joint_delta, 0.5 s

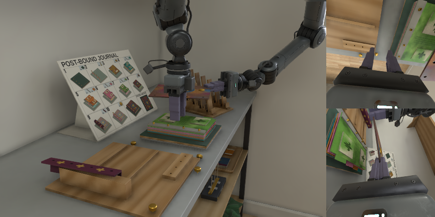R joints -4 40 -56 102 11 19 110, 367 -33 974, 62 79 -3, 0 4 100, 3. L joints 80 45 -114 109 -62 -17 -28, 385 227 949, 0 0 -100, 0 -100 0, 36. Torso joints 662. Base. Camera 87 997 1220, 39 -87 -29, -91 -41 -1

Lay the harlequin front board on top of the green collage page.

R425380489398615514410497 L499499500498500501500500
